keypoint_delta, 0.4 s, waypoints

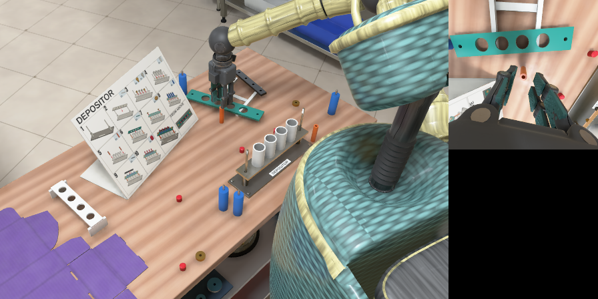R 8 994 1202, 0 100 1, 71 0 -71, 35. Base. Camera 1106, 1 72 69, 100 -2 0

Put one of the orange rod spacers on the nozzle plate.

R500548499499501500499501500 B500500500
